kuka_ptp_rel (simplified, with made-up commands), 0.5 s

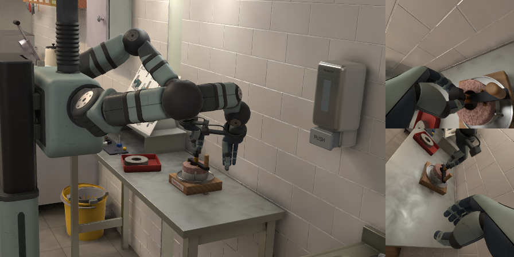R joints 136 68 45 113 45 -24 -98, 450 -260 922, -1 1 -100, 50 87 0, 30, tips 12 18 104, 18 60 106, 3 61 105, -10 61 102. L joints 126 -14 51 93 69 -8 45, 501 13 882, -1 0 -100, -81 -59 1, 22, tips 13 -22 104, 16 -57 105, 6 -56 105, -8 -34 52. Torso joints 662. Base. Camera -336 -1463 1394, 47 85 -25, 88 -47 5

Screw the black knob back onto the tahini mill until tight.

R: PTP_REL {A1 -0.05, A2 0.12, A3 -0.08, A4 -0.09, A5 -0.03, A6 -0.05, A7 -0.20}
R: GRIP(30.0)
L: PTP_REL {A1 2.02, A2 7.14, A3 -0.54, A4 9.69, A5 -9.73, A6 11.70, A7 -14.54}
L: GRIP(6.5)
L: SET_index({index_x 0.3, index_y -0.9, index_z 0.9})
L: SET_ring({ring_x 0.0, ring_y 0.0, ring_z -2.2})
